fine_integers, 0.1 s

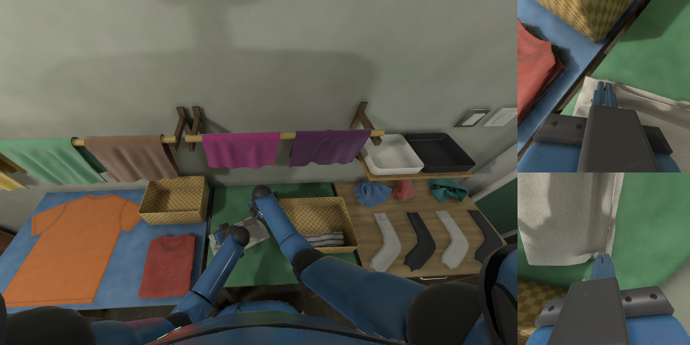R 542 -20 804, 11 8 -99, 76 64 13, 2. L 457 157 809, 39 47 -79, 49 -83 -26, 2. Base. Head -3 52. Camera 105 -4 1684, 62 -3 -78, -5 -100 0
54226,-1972,80400,12913,27876,1766,185,45738,15666,80943,-25798,-5833,-7155,179,0,0,0,-526,8998

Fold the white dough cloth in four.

54206,-2012,80301,12912,27877,1720,23,45704,15641,80738,-25796,-5827,-7138,0,12,-1,0,-532,8999
